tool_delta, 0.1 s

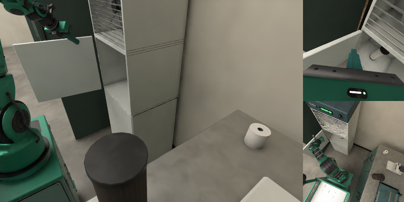R -447 305 1057, 27 69 67, 95 -9 -30, 0. Camera 1319, 0 57 82, 100 0 0

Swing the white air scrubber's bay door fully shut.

R524453474508494494500
